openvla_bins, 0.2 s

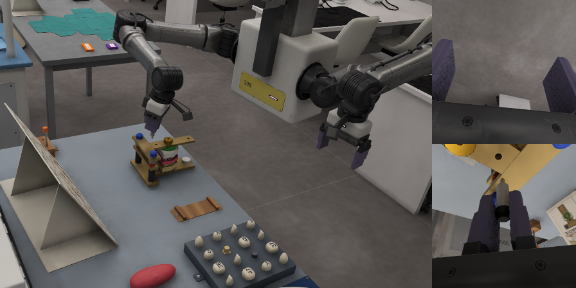R -200 -59 1530, -32 78 54, -24 48 -84, 14. L 308 21 1202, -13 84 52, -67 -46 58, 94. Base. Camera 948, 13 -85 -52

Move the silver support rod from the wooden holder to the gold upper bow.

135 132 129 128 129 130 0 128 128 128 128 128 128 255 128 128 128
